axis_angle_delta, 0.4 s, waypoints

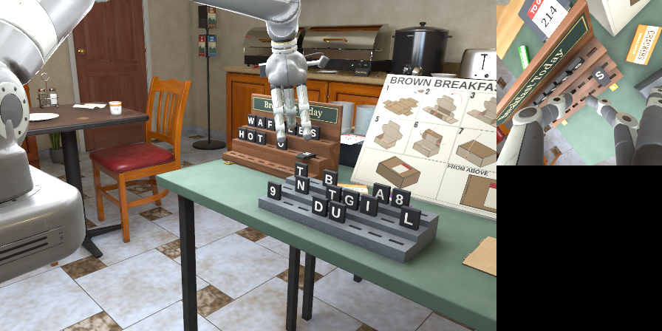R 776 23 154, 29 6 -95, -73 -63 -26, 22, tips 0 -24 176, 30 123 159, 0 22 178, -30 123 159. Base. Camera -73 -571 340, 72 63 -29, 66 -75 1

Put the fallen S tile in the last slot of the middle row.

position: 0.4 -2.7 0.9; rotation: -0.37 0.06 0.93 27.2; gripper: 2.4; thumb: 0.0 -0.1 0.0; index: 0.0 0.2 -0.2; middle: 0.0 0.0 0.0; ring: 0.0 0.3 -0.2
